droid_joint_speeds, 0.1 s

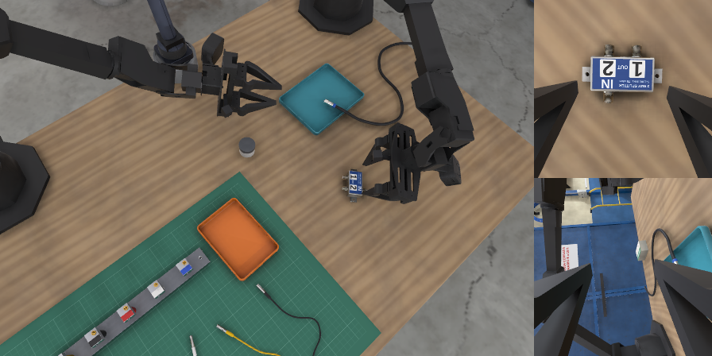R joints 76 24 109 36 -40 -116, 276 75 142, 58 80 -15, -8 -13 -99, 46. L joints 27 48 52 21 87 70, 504 159 46, -25 -27 -93, -71 70 -1, 66. Camera 594 -210 701, -30 28 -91, 60 80 5

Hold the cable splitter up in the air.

[0.00, 0.00, 0.00, 0.00, 0.00, 0.00, 0.30, -0.03, 0.03, 0.13, 0.13, -0.13, 0.00, 0.00]
